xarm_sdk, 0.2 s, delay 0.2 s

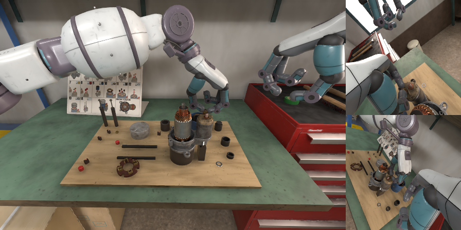R 570 -239 297, 0 0 -100, 84 54 0, 7, tips 24 39 134, 26 78 136, 9 54 93. L 677 -91 197, 1 7 -100, 9 99 7, 0, tips 24 -44 133, 27 -72 136, 9 -54 89. Base. Camera 256 2 438, 86 2 -52, 2 -100 0
right.set_servo_cartesian([570.4, -239.1, 296.9, 179.9, 0.1, 122.3])
right.set_gripper_position(47)
right.move_thumb(24.1, 39.0, 133.5)
right.move_index(26.2, 77.6, 135.7)
right.move_middle(8.8, 54.3, 92.5)
left.set_servo_cartesian([676.8, -91.4, 197.2, 176.1, 0.2, 174.7])
left.set_gripper_position(0)
left.move_thumb(24.4, -44.1, 133.2)
left.move_index(27.0, -71.8, 135.6)
left.move_middle(8.8, -54.4, 89.2)
base.move(0.0, 0.0, 0.0)

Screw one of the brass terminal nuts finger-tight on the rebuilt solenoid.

right.set_servo_cartesian([570.2, -239.3, 296.8, 179.9, 0.0, 122.4])
right.move_thumb(24.2, 39.0, 133.5)
right.move_index(26.0, 77.5, 135.6)
right.move_middle(8.8, 54.4, 92.7)
left.set_servo_cartesian([674.8, -93.2, 195.0, 176.7, -2.4, 144.0])
left.move_thumb(25.1, -51.2, 129.7)
left.move_index(28.8, -63.0, 131.0)
left.move_middle(8.8, -54.4, 84.0)
base.move(-0.1, 0.0, 0.0)
